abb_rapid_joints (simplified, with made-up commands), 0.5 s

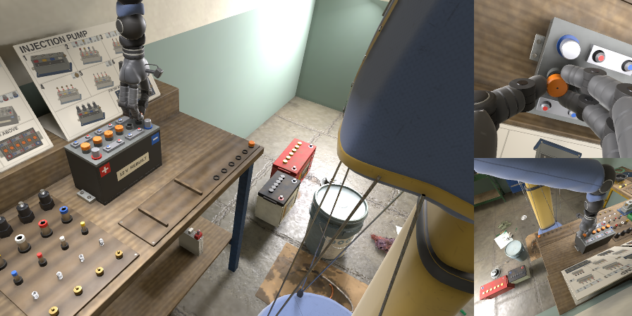R joints 91 22 -109 92 -69 1 63, 789 -26 1017, -1 4 -100, -12 99 4, 12, tips 0 -17 176, 15 18 177, -15 17 178. Torso joints 917. Base. Camera 167 704 1565, 28 -74 -61, -91 -41 9
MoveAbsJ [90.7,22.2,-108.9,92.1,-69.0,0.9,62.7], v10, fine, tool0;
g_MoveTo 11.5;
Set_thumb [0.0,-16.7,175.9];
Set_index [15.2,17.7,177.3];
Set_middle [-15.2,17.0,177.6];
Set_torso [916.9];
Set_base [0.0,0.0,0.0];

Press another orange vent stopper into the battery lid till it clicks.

MoveAbsJ [90.0,22.2,-109.1,91.7,-68.5,0.4,62.3], v30, fine, tool0;
g_MoveTo 0.5;
Set_thumb [0.0,2.5,167.3];
Set_index [15.2,0.9,170.8];
Set_middle [-15.2,1.1,171.1];
